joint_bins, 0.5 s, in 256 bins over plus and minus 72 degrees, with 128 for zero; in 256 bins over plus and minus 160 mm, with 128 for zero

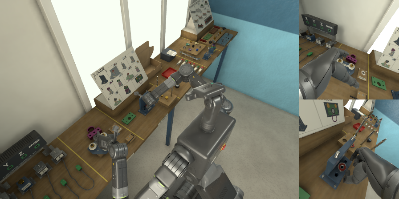R joints 101 19 -109 98 -111 101 -25, 505 -118 58, 19 5 -98, 30 -95 1, 21, tips 16 21 106, 17 71 107, 6 43 72, -10 40 63, -21 39 57. L joints 12 62 13 137 52 -76 95, 441 303 214, 49 -59 -64, -77 -64 0, 96, tips 15 12 123, 21 -106 124, 4 -106 125, -13 -107 122, -28 -104 102. Torso joints 280. Base. Camera -135 552 1145, 46 -48 -74, -74 -67 -2

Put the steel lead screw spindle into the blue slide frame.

139 133 121 141 136 125 133 66 128 126 128 128 130 129 128 128 130 128 128 130 128 128 130 128 128 128 128 128 128 128 255 128 128 128 128 128 128 128 128 128 128 128 128 128 128 128 128 128 128 128
